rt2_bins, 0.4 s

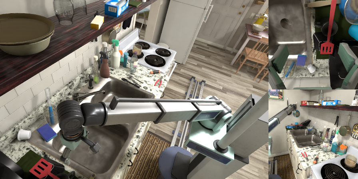R 608 682 1224, 1 1 -100, 0 100 1, 96. Camera 356 897 1864, 22 -70 -68, -90 -41 14

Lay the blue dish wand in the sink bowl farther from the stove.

0 172 86 112 150 87 132 0
